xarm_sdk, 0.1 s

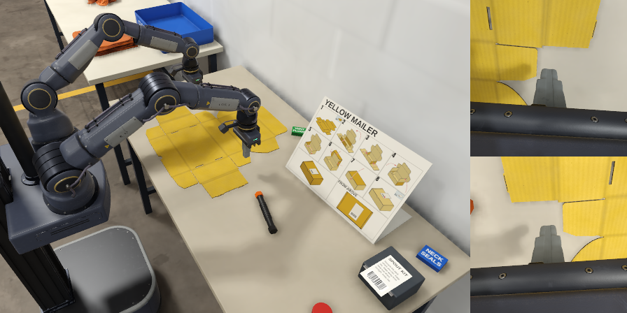R 647 -210 84, 0 0 -100, -2 100 0, 0. L 637 232 83, 0 0 -100, -2 100 0, 0. Base. Camera 132 -1071 972, 36 65 -67, 88 -48 0
right.set_servo_cartesian([646.9, -209.8, 83.8, -179.8, 0.2, -178.8])
right.set_gripper_position(0)
left.set_servo_cartesian([636.6, 231.5, 83.1, -179.8, 0.1, -178.7])
left.set_gripper_position(0)
base.move(0.0, 0.0, 0.0)

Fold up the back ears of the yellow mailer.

right.set_servo_cartesian([649.6, -208.4, 65.2, -179.8, 0.1, -178.8])
left.set_servo_cartesian([640.0, 230.2, 65.5, -179.8, 0.1, -178.7])
